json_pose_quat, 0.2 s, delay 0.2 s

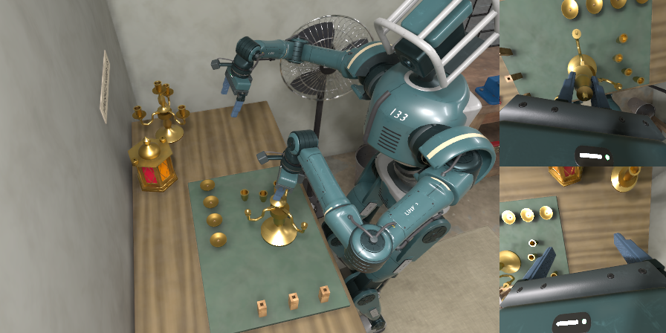R 496 -338 282, 33 -8 -94, 9 -99 11, 110. L 431 45 223, 25 -11 -96, -42 -91 0, 27. Base. Camera 652 745 1081, -14 -69 -72, -97 23 -3
{"right": {"position": [0.496, -0.338, 0.282], "rotation": [0.049, 0.983, 0.052, 0.167], "gripper": 0.110}, "left": {"position": [0.431, 0.045, 0.223], "rotation": [0.029, 0.967, -0.214, 0.134], "gripper": 0.027}, "base": [0.000, 0.000, 0.000]}

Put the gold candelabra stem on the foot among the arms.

{"right": {"rotation": [0.048, 0.983, 0.053, 0.166]}, "left": {"position": [0.425, 0.036, 0.218], "rotation": [0.030, 0.965, -0.224, 0.134], "gripper": 0.016}}
